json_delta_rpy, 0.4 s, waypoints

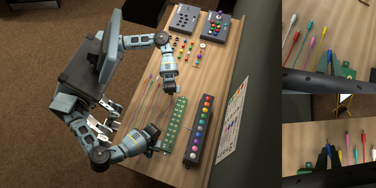R 529 -270 69, 7 -36 -93, -99 -17 -1, 11. L 527 216 68, 4 50 -87, 99 10 11, 10. Base. Camera 612 -593 1396, -18 45 -87, 93 36 -1

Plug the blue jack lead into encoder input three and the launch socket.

{"right": {"position": {"x": 33.2, "y": 62.3, "z": 31.5}, "rotation": {"roll": 0.6, "pitch": -1.1, "yaw": 22.3}, "grip": 0.00}, "left": {"position": {"x": 23.9, "y": -38.6, "z": 32.3}, "rotation": {"roll": -21.0, "pitch": -9.7, "yaw": 13.5}, "grip": 0.00}, "base": {"forward": 0.1, "left": 0.0, "turn_left": 0.0}}
